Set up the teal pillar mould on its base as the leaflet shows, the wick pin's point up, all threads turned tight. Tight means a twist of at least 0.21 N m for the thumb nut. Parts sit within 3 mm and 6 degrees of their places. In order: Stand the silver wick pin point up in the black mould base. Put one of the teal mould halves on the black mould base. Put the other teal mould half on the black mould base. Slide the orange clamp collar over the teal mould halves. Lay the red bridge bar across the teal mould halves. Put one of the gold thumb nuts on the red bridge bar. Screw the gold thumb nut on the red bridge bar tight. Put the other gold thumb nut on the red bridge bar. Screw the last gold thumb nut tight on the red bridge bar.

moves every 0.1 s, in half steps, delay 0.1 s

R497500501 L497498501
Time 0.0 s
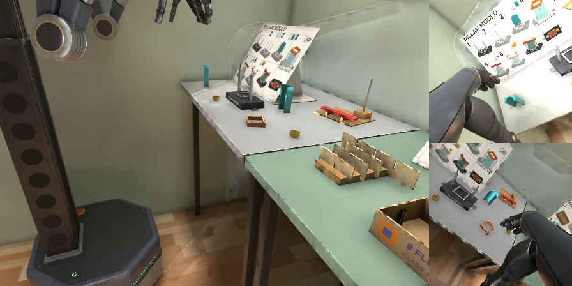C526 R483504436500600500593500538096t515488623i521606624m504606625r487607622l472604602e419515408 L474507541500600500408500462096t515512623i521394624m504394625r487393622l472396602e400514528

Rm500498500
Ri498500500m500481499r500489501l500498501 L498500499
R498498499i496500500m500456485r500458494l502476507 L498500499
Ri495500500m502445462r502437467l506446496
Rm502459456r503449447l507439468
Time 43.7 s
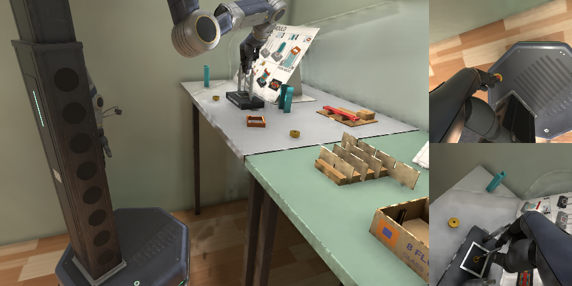C526 R532547501499600504468495595000t515536625i516558626m507544570r490540563l479539557e492513421 L395636486543569441554428455096t515512623i521394624m504394625r487393622l472396602e375510475

Rr500500502l500500502
Rm500500502
Rm499500502r500500502l500500502
hold
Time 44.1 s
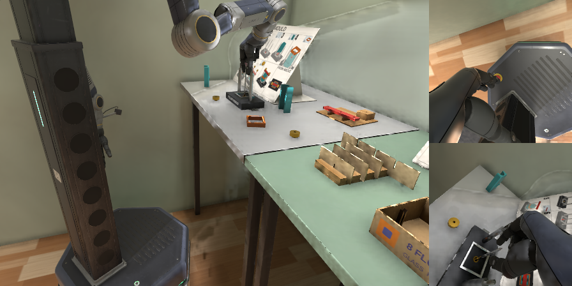C526 R532547501499600504468495595011t515528625i515565626m507544573r490540565l479539559e492513421 L395636486543569441554428455096t515512623i521394624m504394625r487393622l472396602e375510475

hold
Rm500500501
hold
R498494499
R498472499
R498448499500504500500t500497500i500503500
R501430498499528502500t500489500i500511500
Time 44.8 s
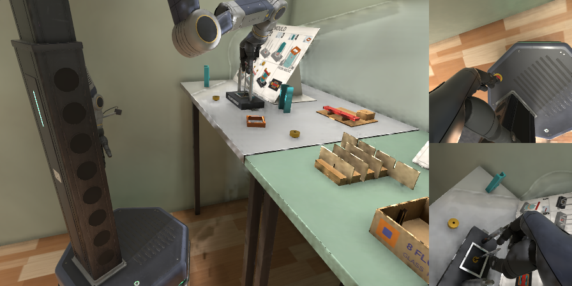C526 R532545501499600505469495595012t515528625i515566626m506544574r490540566l478539559e493512421 L395636486543569441554428455096t515512623i521394624m504394625r487393622l472396602e375510475

R501426498499552502500t500481500i500519500
R508450493499568502500t501482500i500518500
R518482486498576504500
R525506481500580504500
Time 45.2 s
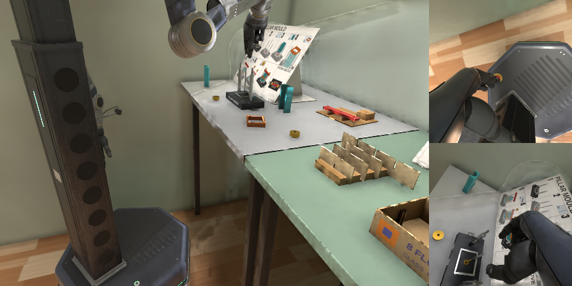C526 R533531500499600504503496600037t515512625i515583626m506544574r490540566l478539559e488514422 L395636486543569441554428455096t515512623i521394624m504394625r487393622l472396602e375510475

R530518479501580503500t500498500
R532522479499578502500
R532522479499578502500
R530522479499578502500
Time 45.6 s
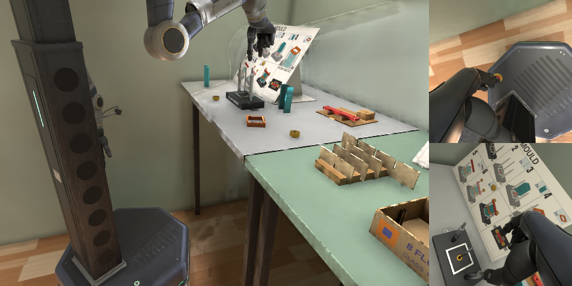C526 R540534495498600505560497580044t515506625i515587626m506544574r490540566l478539559e472517428 L395636486543569441554428455096t515512623i521394624m504394625r487393622l472396602e375510475

R530522479502578501500
R532524479502580501500
R530524479502580501500
R532524479502578501500e559496483
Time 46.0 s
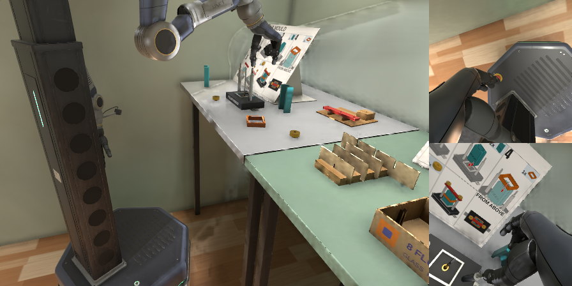C526 R547539491500600507595498532044t515506625i515587626m506544574r490540566l478539559e469517429 L395636486543569441554428455096t515512623i521394624m504394625r487393622l472396602e375510475

R531530481502576501500t500504500
R530534483500570500500t503510501
R526522488501556498500t501504500
R512508493501532498500
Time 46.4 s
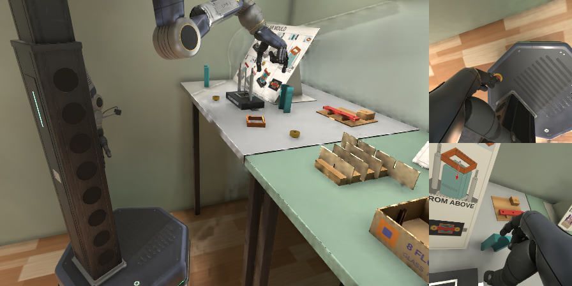C526 R553544486503600507597499475045t515506624i515587626m506544574r490540566l478539559e483516427 L395636486543569441554428455096t515512623i521394624m504394625r487393622l472396602e375510475

hold
R496496498t500499500
hold
hold
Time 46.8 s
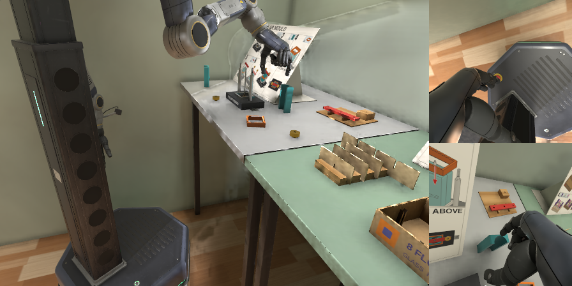C526 R555545485505600507592499462044t515507624i515587626m506544574r490540566l478539559e486515428 L395636486543569441554428455096t515512623i521394624m504394625r487393622l472396602e375510475

R500490500e503490499 L500490500e500490500
R498474499e503474499 L500474500e500474500
R498458499e502462501 L498460499e499460497
R498448499e504458502 L498450499e495454491
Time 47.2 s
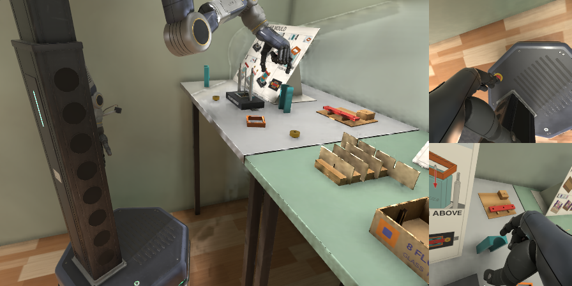C526 R556542486504600507593499462044t515506624i515587626m506544574r490540566l478539559e487512428 L395634486543569441554428455096t515512623i521394624m504394625r487393622l472396602e375508475

R498450499e502458501 L498452499e497454492
R498456499e500458500 L498456499e499458497
R498460499e500460500 L500460500e499460502
R498468499e496462498 L500470500e504466511
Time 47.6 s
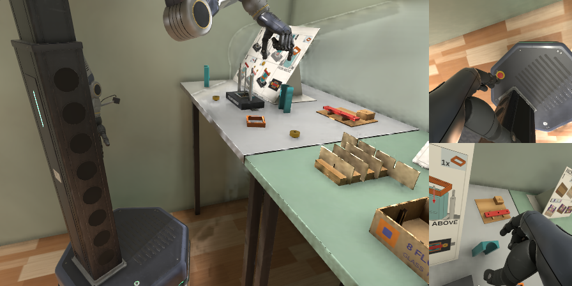C526 R555532486504600507593499462044t515506624i515587626m506544574r490540566l478539559e487503428 L395623486543569441554428455096t515512623i521394624m504394625r487393622l472396602e375498473

Re494474499 L500486500e507480514
hold
hold
hold
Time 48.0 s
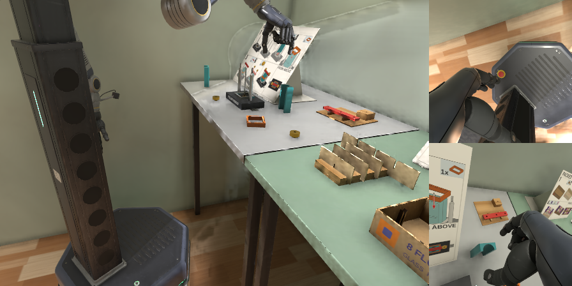C526 R555528486504600507593499462044t515506624i515587626m506544574r490540566l478539559e486497428 L395619486543569441554428456096t515512623i521394624m504394625r487393622l472396602e375493475

R499496497 L498498499
hold
hold
B499499499
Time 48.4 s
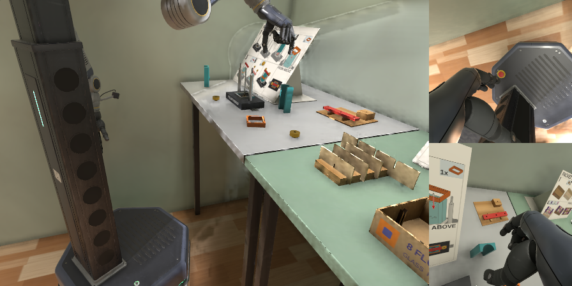C526 R555528485504600507593499462044t515506624i515587626m506544574r490540566l478539559e486498428 L395619486543569441554428455096t515512623i521394624m504394625r487393622l472396602e375493475

hold
hold
hold
hold
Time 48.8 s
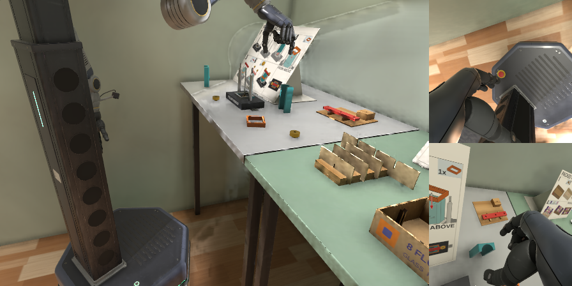C526 R556528485504600507592499462044t515506624i515587626m506544574r490540566l478539559e486498428 L395619486543569441554428455096t515512623i521394624m504394625r487393622l472396602e375493475

R507514494500524500500
R516528490503550499500
R522538486503564499500
R524542482503572499500
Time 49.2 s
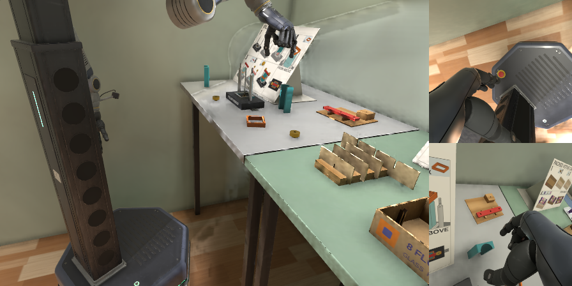C526 R557531484506600507584499446044t515506624i515587626m506544574r490540566l478539559e491497429 L395619486543569441553428455096t515512623i521394624m504394625r487393622l472396602e375493475

R524542482504574497500
R523540484504572497500
R519534487503564499500
R514526489501550498500
